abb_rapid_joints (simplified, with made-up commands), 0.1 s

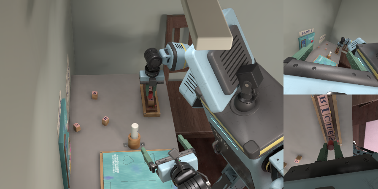R joints -45 40 69 128 73 -95 101, 135 -568 104, 0 0 -100, -94 35 0, 20. L joints 93 29 -26 104 -63 73 -16, 444 65 528, -8 -98 -18, -99 7 8, 110. Torso joints 439. Base. Camera 937 822 1550, -35 -65 -67, -90 44 4
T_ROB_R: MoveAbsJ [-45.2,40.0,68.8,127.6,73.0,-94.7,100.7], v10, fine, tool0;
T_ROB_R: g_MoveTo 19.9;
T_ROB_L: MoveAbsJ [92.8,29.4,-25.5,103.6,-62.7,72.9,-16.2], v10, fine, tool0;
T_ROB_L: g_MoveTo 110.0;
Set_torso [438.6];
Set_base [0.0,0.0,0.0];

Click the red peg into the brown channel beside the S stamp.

T_ROB_R: MoveAbsJ [-44.4,39.8,65.4,132.2,71.6,-94.5,105.7], v300, fine, tool0;
T_ROB_R: g_MoveTo 0.5;
Set_base [0.1,-0.1,0.0];
